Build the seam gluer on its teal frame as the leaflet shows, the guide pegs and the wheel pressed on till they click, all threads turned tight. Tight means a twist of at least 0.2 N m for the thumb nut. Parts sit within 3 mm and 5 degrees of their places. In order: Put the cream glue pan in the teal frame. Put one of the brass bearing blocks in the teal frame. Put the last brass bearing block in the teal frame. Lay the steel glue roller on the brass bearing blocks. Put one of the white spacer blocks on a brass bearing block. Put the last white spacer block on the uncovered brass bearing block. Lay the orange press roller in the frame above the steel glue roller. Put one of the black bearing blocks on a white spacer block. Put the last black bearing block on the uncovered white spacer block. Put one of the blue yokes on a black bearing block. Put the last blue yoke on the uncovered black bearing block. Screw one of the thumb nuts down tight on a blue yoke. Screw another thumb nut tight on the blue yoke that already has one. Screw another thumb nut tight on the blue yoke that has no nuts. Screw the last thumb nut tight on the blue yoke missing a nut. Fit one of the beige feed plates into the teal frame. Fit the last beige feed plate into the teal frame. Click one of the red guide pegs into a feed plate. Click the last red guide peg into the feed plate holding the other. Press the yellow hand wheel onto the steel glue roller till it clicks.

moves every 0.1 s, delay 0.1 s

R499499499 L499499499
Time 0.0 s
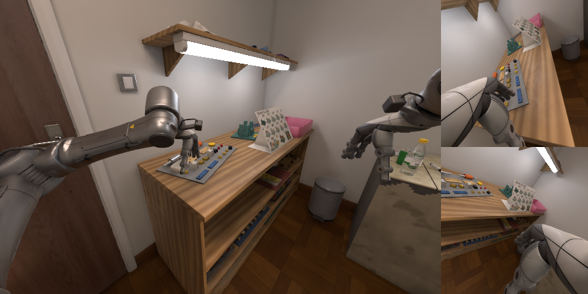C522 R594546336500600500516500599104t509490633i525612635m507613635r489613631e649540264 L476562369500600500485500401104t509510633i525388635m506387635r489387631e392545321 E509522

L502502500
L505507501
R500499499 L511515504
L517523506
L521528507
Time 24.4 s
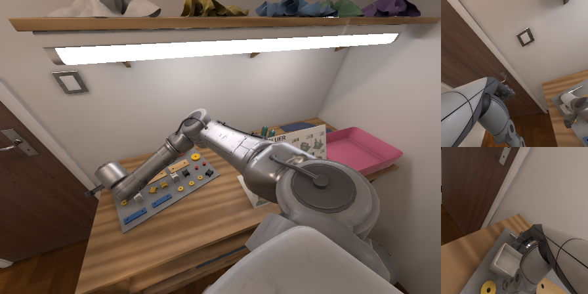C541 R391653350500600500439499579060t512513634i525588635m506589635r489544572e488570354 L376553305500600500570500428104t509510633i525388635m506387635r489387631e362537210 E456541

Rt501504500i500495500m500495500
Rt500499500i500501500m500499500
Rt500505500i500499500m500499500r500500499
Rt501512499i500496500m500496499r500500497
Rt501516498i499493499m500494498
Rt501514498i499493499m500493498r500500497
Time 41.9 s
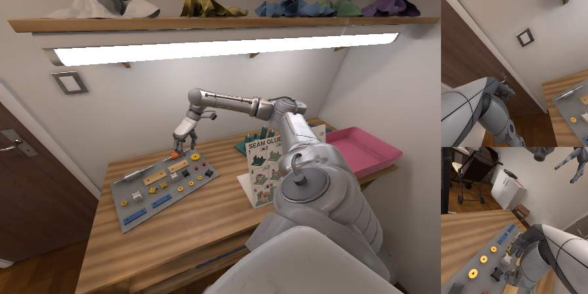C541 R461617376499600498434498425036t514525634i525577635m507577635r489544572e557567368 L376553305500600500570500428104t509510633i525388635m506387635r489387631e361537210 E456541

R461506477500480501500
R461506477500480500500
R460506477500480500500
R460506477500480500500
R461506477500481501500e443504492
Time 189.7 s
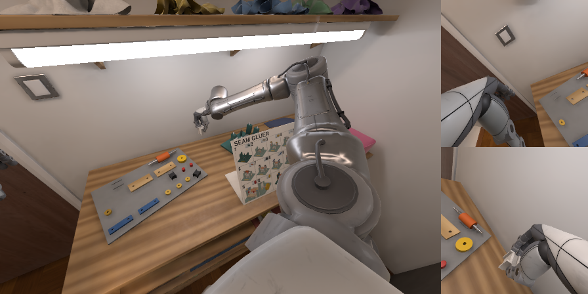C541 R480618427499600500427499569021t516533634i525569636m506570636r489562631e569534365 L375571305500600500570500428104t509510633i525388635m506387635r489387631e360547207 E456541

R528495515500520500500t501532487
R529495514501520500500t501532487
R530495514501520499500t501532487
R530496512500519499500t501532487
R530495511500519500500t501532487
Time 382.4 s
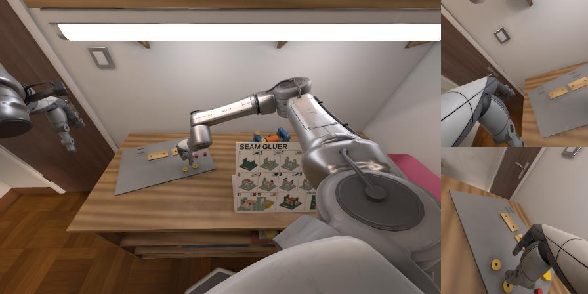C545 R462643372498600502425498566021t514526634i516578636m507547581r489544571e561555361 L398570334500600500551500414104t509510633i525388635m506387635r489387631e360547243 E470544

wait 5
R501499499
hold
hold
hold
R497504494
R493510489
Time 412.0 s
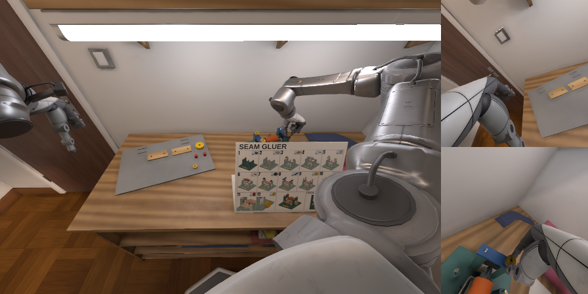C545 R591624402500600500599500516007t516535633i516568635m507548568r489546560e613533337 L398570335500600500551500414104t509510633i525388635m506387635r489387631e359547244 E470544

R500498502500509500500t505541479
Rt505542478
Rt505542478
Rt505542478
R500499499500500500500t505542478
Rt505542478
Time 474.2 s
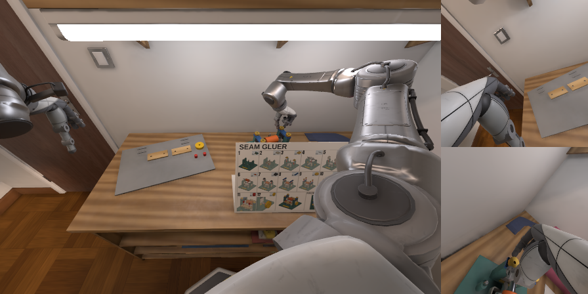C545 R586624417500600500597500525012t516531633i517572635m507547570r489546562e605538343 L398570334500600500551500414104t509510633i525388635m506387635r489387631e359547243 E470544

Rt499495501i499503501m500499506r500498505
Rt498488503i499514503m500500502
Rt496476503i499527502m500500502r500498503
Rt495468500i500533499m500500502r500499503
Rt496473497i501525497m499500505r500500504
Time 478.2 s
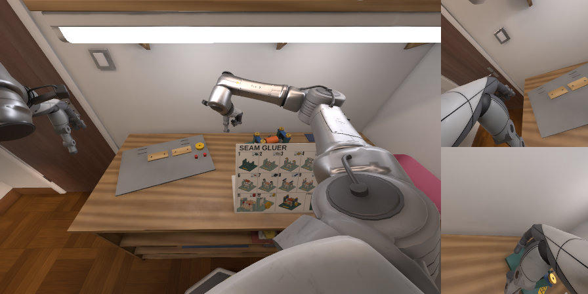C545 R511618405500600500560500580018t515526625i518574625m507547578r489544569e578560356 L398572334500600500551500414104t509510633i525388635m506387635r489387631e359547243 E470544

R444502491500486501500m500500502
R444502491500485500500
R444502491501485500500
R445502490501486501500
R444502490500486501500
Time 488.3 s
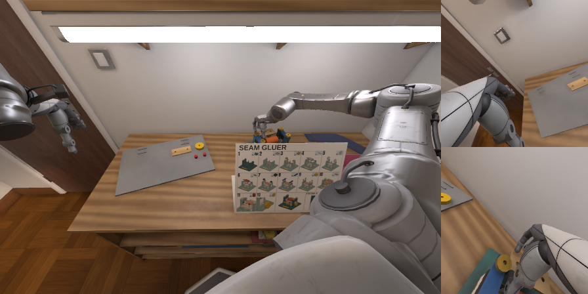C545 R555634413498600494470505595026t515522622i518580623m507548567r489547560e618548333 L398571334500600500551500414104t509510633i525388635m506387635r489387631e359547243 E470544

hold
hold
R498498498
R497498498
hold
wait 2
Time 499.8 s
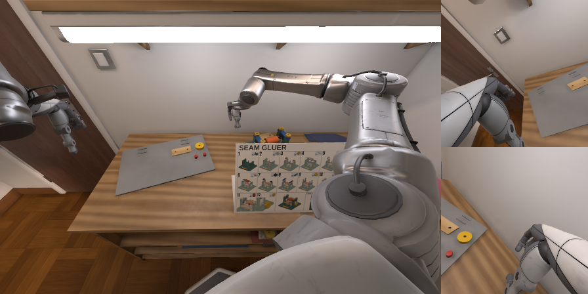C545 R514616409496600495470504595033t514517624i516585626m507547580r489544571e598547349 L398571335500600500551500414104t509510633i525388635m506387635r489387631e359547243 E470544

R435535497494501502500e440519528
R427535493496501502500e432515526
R423533490497500500500e425511522
R423530488e419507517
R425525486502499498500e419503510
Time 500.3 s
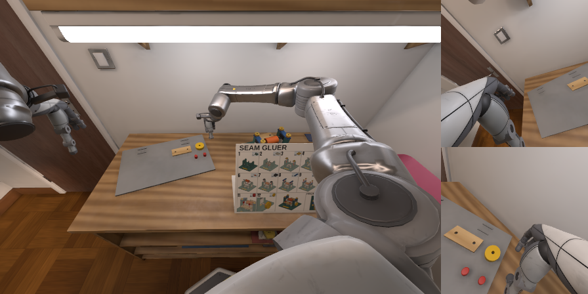C545 R479634407494599485471513595033t514517624i516585626m507547580r489544571e563554360 L398571334500600500551500414104t509510633i525388635m506387635r489387631e359547243 E470544

R429518486505499497500e421499503
R435512487506499497500e424496497
R443507489507499498500e431494492
R453502491508498498500e442495490
R463499492508498499500e453495489
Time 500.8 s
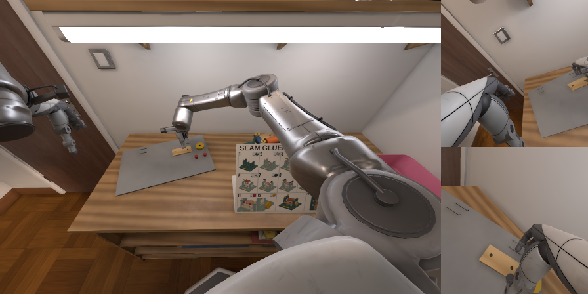C545 R446644401499600493470507595033t514517624i516585626m507547580r489544571e528552359 L398573334500600500551500414104t509510633i525388635m506387635r489387631e360548243 E470544

R474499494506499499500e466499491
R484496497e477498493
Re491505497
R499496500501500501500
hold
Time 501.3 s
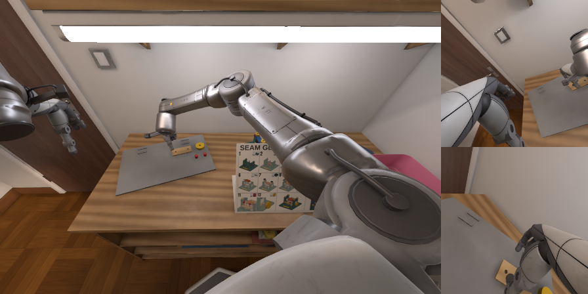C545 R436642400500600500468501595033t514517624i516585626m507547580r489544571e519549356 L398571334500600500551500414104t509510633i525388635m506387635r489387631e360547243 E470544

hold
hold
hold
R502499499
R503500500
hold
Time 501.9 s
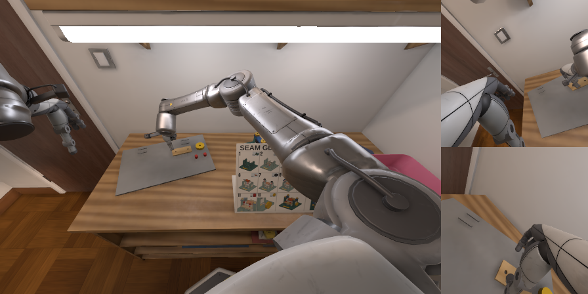C545 R436642400500600500468500595033t514517624i516585626m507547580r489544571e519549357 L398571334500600500551500414104t509510633i525388635m506387635r489387631e360547243 E470544

R502499499
hold
hold
R501506499t500499501i500501501
R501513499
R502518499
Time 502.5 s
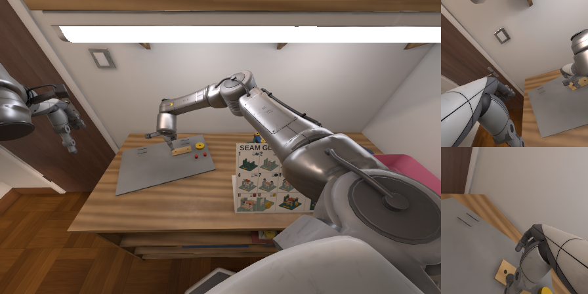C545 R436644400500600500468500595034t514516625i516585627m507547580r489544571e519551356 L398571334500600500551500414104t509510633i525388635m506387635r489387631e360547243 E470544

R502516499
R502510499
R501502499
hold
hold
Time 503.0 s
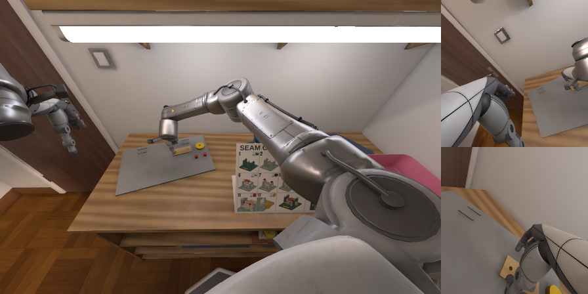C545 R436650400500600500468500595034t514516625i516586627m507547580r489544571e518554356 L398571334500600500551500414104t509510633i525388635m506387635r489387631e360547243 E470544

R501499499
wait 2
R500505499
R500512498
R500518498
R501519499
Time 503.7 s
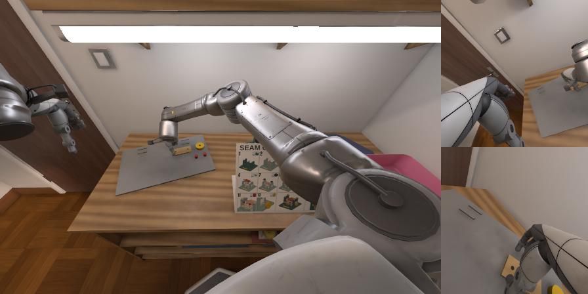C545 R436652400500600500468500595034t514516625i516586627m507547580r489544571e517556355 L398571334500600500551500414104t509510633i525388635m506387635r489387631e360547243 E470544

R501516499
R501512498
R502508498
R502508498500500499500
hold
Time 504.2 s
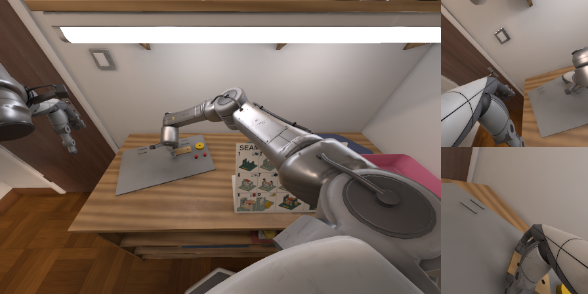C545 R435658401499600501468499595034t514516625i516586626m507547580r489544571e514561355 L398571335500600500551500414104t509510633i525388635m506387635r489387631e359547244 E470544

Rt500499501
Rt500502499i500498499
Rt501505498i501495498
hold
Ri501493499
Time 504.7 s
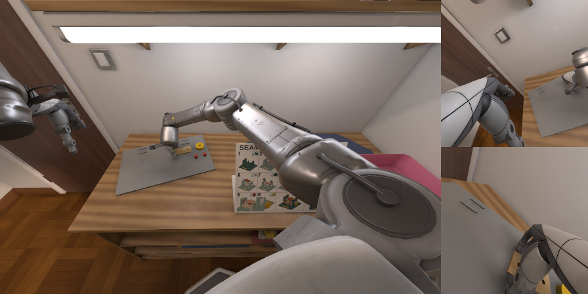C545 R435658401500600501468499595034t514516623i516586625m507547580r489544571e514561355 L398571335500600500551500414104t509510633i525388635m506387635r489387631e360547244 E470544

hold
Ri501493500
Rt500499502
hold
Rt500504500i500496499
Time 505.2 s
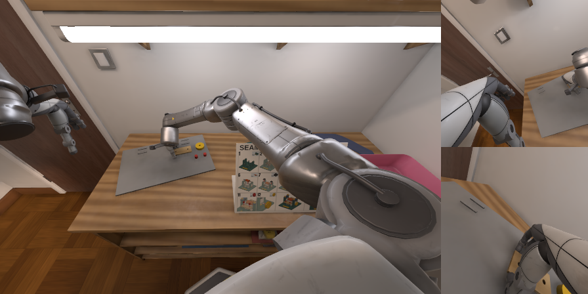C545 R435658400500600501468499595030t514518622i516582624m507547580r489544571e514561354 L398571334500600500551500414104t509510633i525388635m506387635r489387631e360547243 E470544

Rt501513498i502488497m500500497r500500497
Rt501521496i503481494
Rt501523496i503480494m500500496r500500497
Rt501522495i503479493m500500497r500500497
Rt501522495m500500497r500500497
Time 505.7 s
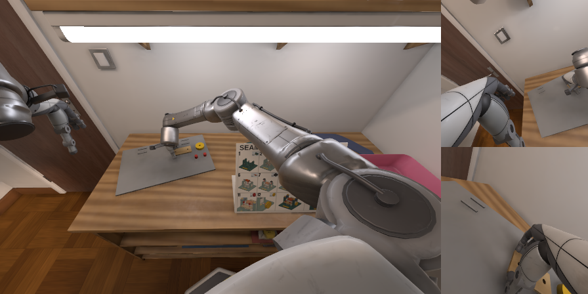C545 R435659400500600500468500595027t515521622i517580623m507547576r489544568e514561354 L398571334500600500551500414104t509510633i525388635m506387635r489387631e360547243 E470544

Rt501522495m500500497r500500497
Rt501522496m500500497r500501497
Rt501522496m500500497r500501497
Rt501522496m500500497r500501497
Rt501522495m500500497
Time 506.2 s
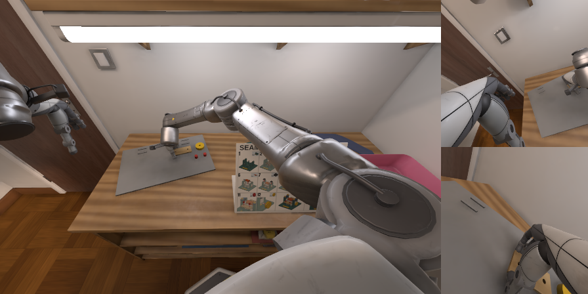C545 R435659400500600500468500595027t515521621i517580622m507547571r489545563e514561354 L398571335500600500551500414104t509510633i525388635m506387635r489387631e360547243 E470544

R501503499t501522495m500501497r500501498
R501498499t501522495
R501491499t501522495r499502499
R501480499t501522495
R501470498t501522494
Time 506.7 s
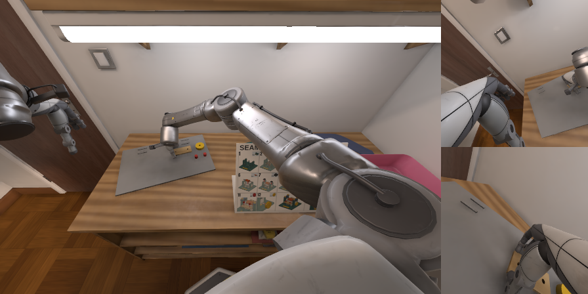C545 R436657400500600500468500595026t515521622i517579623m507548568r489546560e516558355 L398571334500600500551500414104t509510633i525388635m506387635r489387631e360547243 E470544

R501463498t501521494
R502464499t501521494
R501473499t501521494
R501482499t501521494
R500490499t501521494
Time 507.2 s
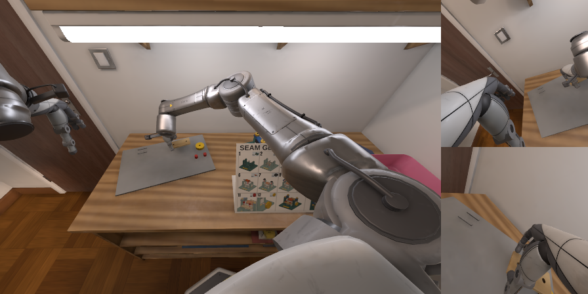C545 R435641400500600501468500595026t515522622i517579623m507548568r488547560e519548357 L398571334500600500551500414104t509510633i525388635m506387635r489387631e360547243 E470544

Rt501521494
Rt501521494
Rt501521494
Rt501521494
R505499500500502500500t501521494
R512499504499508499500t501521494
R524498509499518499500t501521494
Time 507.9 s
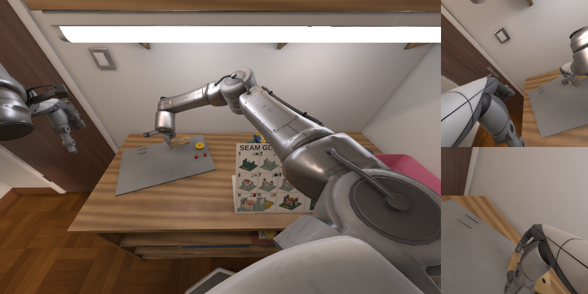C545 R437640400501600500470500596026t515522622i517579623m507548568r488547560e520548357 L398571334500600500551500414104t509510633i525388635m506387635r489387631e360547243 E470544

R537496514498529499500t501521494
R551494517497540498500t501521494
R566492519495551498500t501521494e512505503
R581489519494562498500t501521494e520508505
R596485515493572499500t501521494e531509507
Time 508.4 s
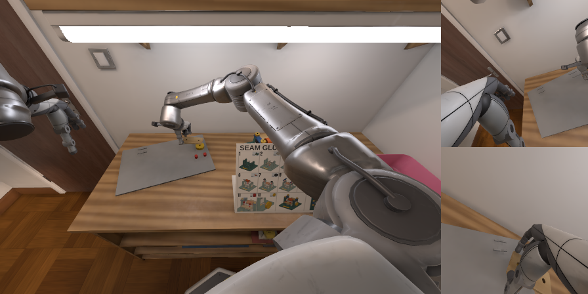C545 R457638407501600495527505596026t515522622i517579623m507548568r488547560e524547358 L398571334500600500551500414104t509510633i525388635m506387635r489387631e360547243 E470544

R604480508493577501500t501521494i503480493e545508507
R603476499493574503500t501521494e557508507
R593473492494566504500t501521494e562502503
R580474488495555504500t501521494e562501498
R564474487497544503500t501521494e555499495
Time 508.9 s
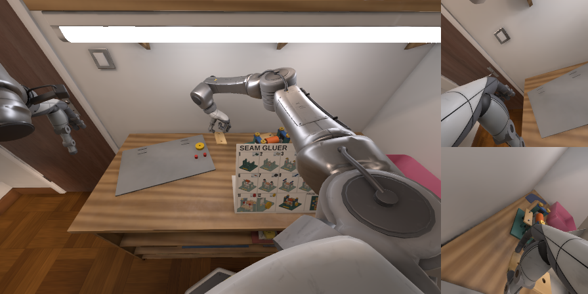C545 R509627409483598493598517493026t515522622i517579623m507548568r488547560e559548361 L398572334500600500550500414104t509510633i525388635m506387635r489387631e359547242 E470544

R550478486497534502500t501521494e545500493
R538481488498526502500t501521494e536498492
R526486491499518502500t501521494e524498494
R515491494499510501500t501521494e513501496
R506495496t501521494
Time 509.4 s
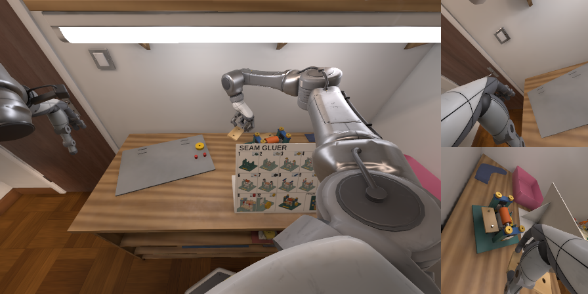C545 R530617405476597501582521446026t515522622i517579623m507548568r488547560e578546357 L398572334500600500550500414104t509510633i525388635m506387635r489387631e359547243 E470544

Rt501521494
Rt501521494
Rt501521494
Rt501521494
Rt501521494
R499498498t501521494
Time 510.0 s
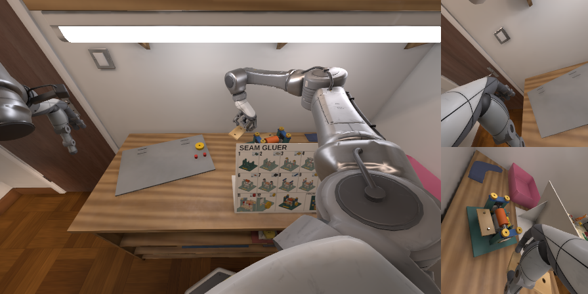C545 R531617404476597501581520445026t515522622i517579623m507548568r488547560e578546357 L398571334500600500551500414104t509510633i525388635m506387635r489387631e359547243 E470544

Rt501521494
Rt501521494
Rt501521494
Rt501521494
Rt501521494
R504499498500502499500t501521494
R511499496500504499500t501521494
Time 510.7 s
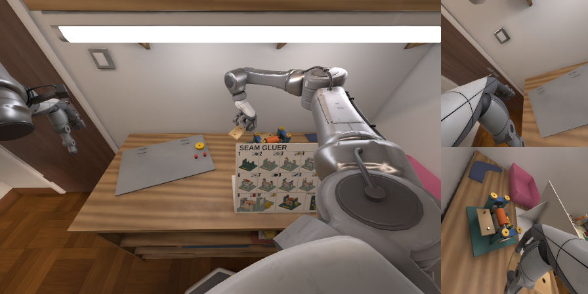C545 R531617404477597501581520445026t515522622i517579623m507548568r488547560e578546357 L398571334500600500551500414104t509510633i525388635m506387635r489387631e359547243 E470544

R523499493500508498500t501521494
R536498491499512496500t501521494
R545498489499516495500t501521494
R550499488499518494500t501521494
R552499487499518494500t501521494
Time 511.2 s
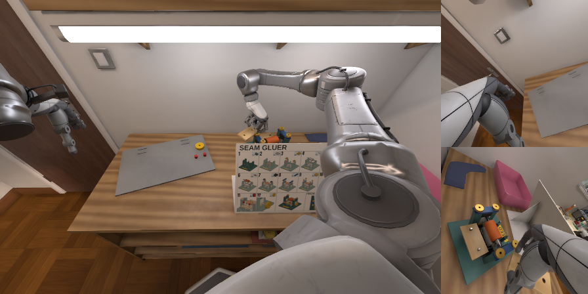C545 R550617400484599505567514427026t515522622i517579623m507548568r488547560e591545352 L398571334500600500550500414104t509510633i525388635m506387635r489387631e359547243 E470544

R552499488499518494500t501521494
R551499488499519494500t501521494
R552499488499519494500t501521494
R551502488499518494500t501521494
R548508489499517494500t501521494
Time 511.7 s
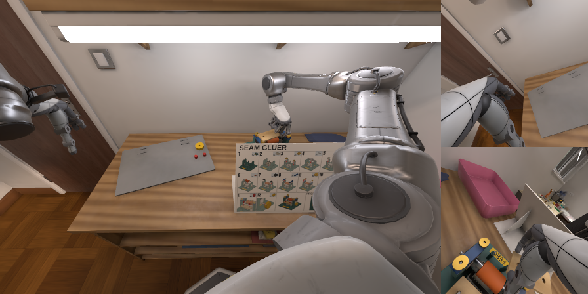C545 R575617396495600507543508410026t515522622i517579623m507548568r488547560e602543345 L398571334500600500551500414104t509510633i525388635m506387635r489387631e359547243 E470544

R536521491499513495500t501521494
R519535494t501521494
R506538497500502499500t501521494
R501529499t501521494
R499516499t501521494
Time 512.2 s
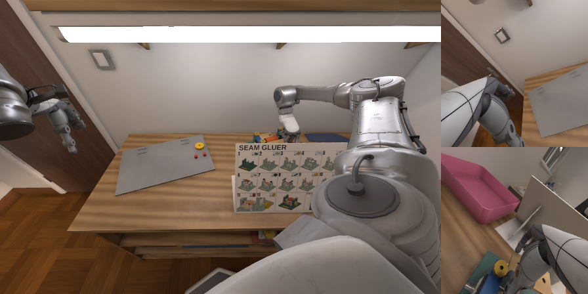C545 R588633393502600505529505404026t515522622i517579623m507548568r488547560e606549343 L398571334500600500551500414104t509510633i525388635m506387635r489387631e359547243 E470544

R499506498t501521494
Rt501521494
Rt501521494
Rt501521494
Rt501521494
Rt501521494
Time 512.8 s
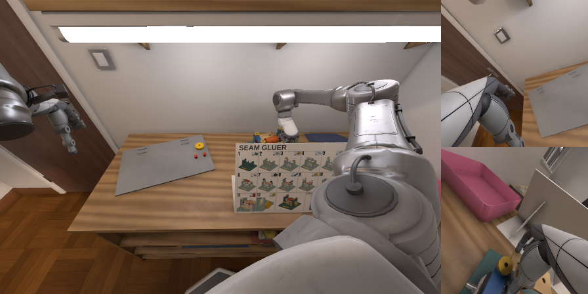C545 R588635393502600506529505405026t515522622i517579623m507548568r488547560e606550343 L398571334500600500551500414104t509510633i525388635m506387635r489387631e359547243 E470544

Rt501521494
Rt501521494
R499500499501500499500t501521494
R498503499501500498500t501521494
R498504499502500498500t501521494
R499504499502500499500t501521494
R500503498503500500500t501521494
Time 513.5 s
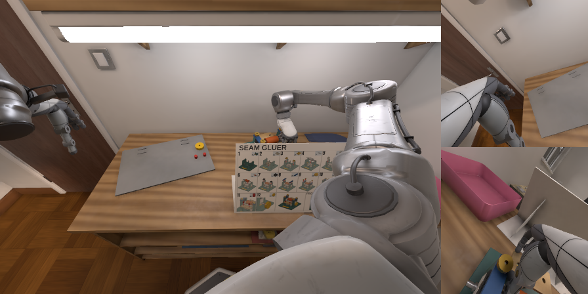C545 R588636393504600508530506405026t515522622i517579623m507548568r488547560e606550343 L398571334500600500551500414104t509510633i525388635m506387635r489387631e359547243 E470544

R500504497504500501500t501521494
R500503497504500502500t501521494
Rt501521494
R499500499t501521494
R499499499t501521494
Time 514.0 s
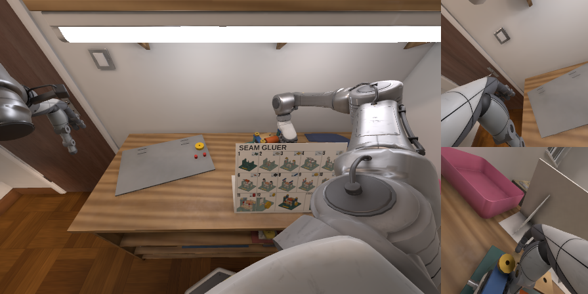C545 R588638393502599512529511405026t515522622i517579623m507548568r488547560e607550342 L398571334500600500551500414104t509510633i525388635m506387635r489387631e359547243 E470544

Rt501521494
Rt501521493i503480493
R500500498501500500500t501521493
R500501498502500500500t501521494
R500501498t501520494i504479493
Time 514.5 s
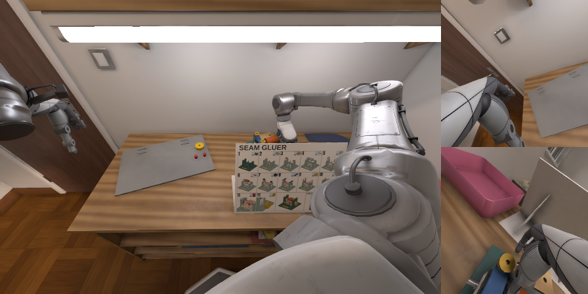C545 R588639393502599513529511405026t515522622i517580624m507548568r488547560e608550342 L398571334500600500551500414104t509510633i525388635m506387635r489387631e359547243 E470544

R500501499501500501500t501520494
Rt501520494
Rt501520494
R500499498t501520494
R500499498500499499500t501520494
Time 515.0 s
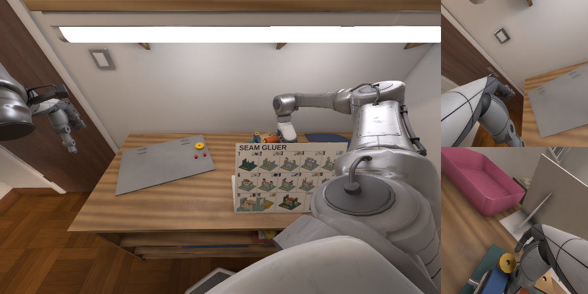C545 R588639393501599514529514405025t515522622i518580624m507548568r488547560e608550341 L398571334500600500551500414104t509510633i525388635m506387635r489387631e359547243 E470544

Rt501520494
Rt501520494
R500499498500500500500t500510498i501489497
Rt500501500i501500500
Rt500499500i500501500
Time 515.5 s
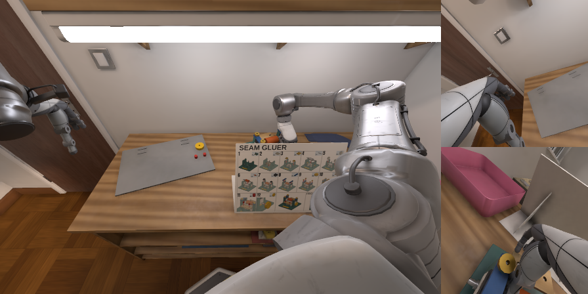C545 R588639393502599515529513405026t515522622i518580624m507548568r488547560e608550341 L398571334500600500551500414104t509510633i525388635m506387635r489387631e359547243 E470544

hold
Rt500498500i500502500
Ri500502500
Rt499495503i500505502
Rt499495503
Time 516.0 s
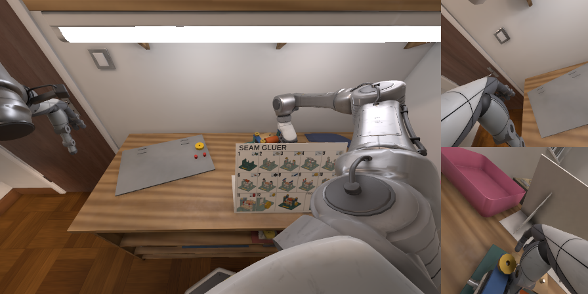C545 R588639393502599515529513405030t515520623i518583625m507548568r488547560e608550341 L398571334500600500551500414104t509510633i525388635m506387635r489387631e359547243 E470544

Rt499495503
hold
hold
hold
Rt500499499
hold
